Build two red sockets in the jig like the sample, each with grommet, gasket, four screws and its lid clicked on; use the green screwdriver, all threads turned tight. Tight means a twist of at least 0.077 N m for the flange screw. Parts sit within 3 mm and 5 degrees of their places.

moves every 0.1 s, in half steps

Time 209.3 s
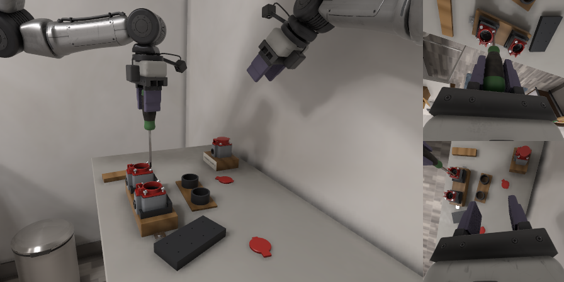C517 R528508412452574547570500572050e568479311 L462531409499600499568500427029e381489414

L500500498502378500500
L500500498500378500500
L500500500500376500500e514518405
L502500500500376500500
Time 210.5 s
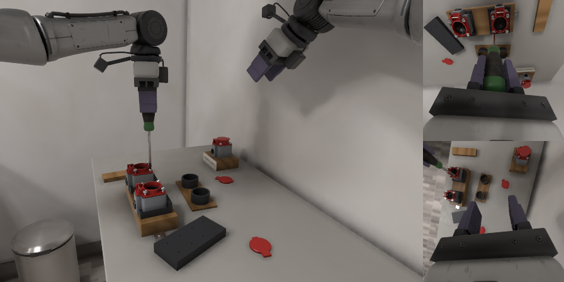C517 R528508412452574547570500572050e568479311 L462531409501600500476501597029e405492350

L502498502
hold
L502500500500500500500
hold
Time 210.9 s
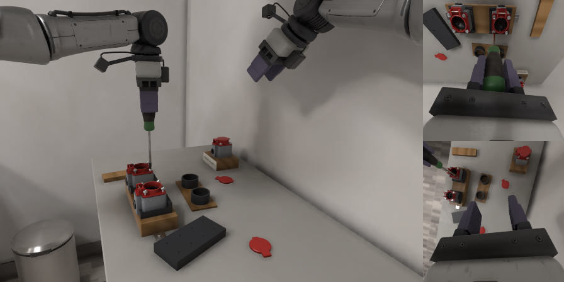C517 R528508412452574547570499572050e568479311 L462531409501600500471501596029e408491348

hold
L500508500502504500500
L502516500502516500500
L502512500500556500500e456514545
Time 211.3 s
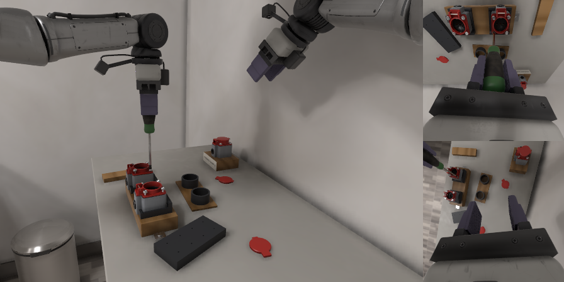C517 R528508412452574547570500572050e568479311 L462533409500600500480500598029e407491349

L500506502500598500500e431520579
L498506502500620498500
L500506500500624498500e427512604
L500506500502624498500
